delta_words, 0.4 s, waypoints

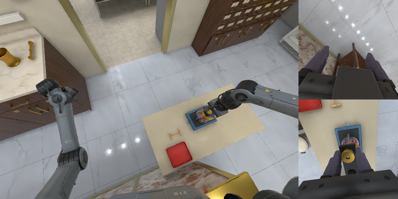R 384 705 188, 0 100 0, -39 0 92, 37. L -465 677 244, 0 100 0, 49 0 87, 94. Base. Camera 1009, 0 93 36, 100 0 0

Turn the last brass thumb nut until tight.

R near 1 ccw 4 close 37 L right 0 B500500500
